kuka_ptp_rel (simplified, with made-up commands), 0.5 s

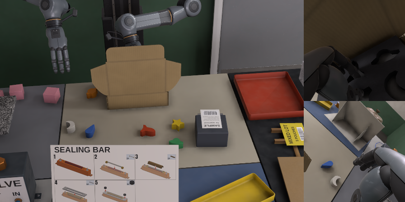R joints 16 74 -36 130 37 -60 54, 519 -241 260, 0 0 -100, 99 13 0, 96, tips 17 -13 122, 29 106 123, 6 107 125, -18 107 121. L joints 13 23 -62 110 -14 -92 79, 438 40 121, -3 7 -100, -97 -24 2, 7, tips 17 -30 123, 25 -62 125, 6 -45 64, -14 -43 56. Torso joints 826. Base. Camera 2088 6 1256, -79 5 -61, 8 100 -2

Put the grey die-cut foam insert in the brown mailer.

R: PTP_REL {A1 0.02, A2 0.04, A3 0.04, A4 0.00, A5 0.09, A6 0.00, A7 -0.03}
L: PTP_REL {A1 -2.81, A2 2.63, A3 -1.80, A4 -4.29, A5 -2.96, A6 10.42, A7 6.24}
L: GRIP(0.0)
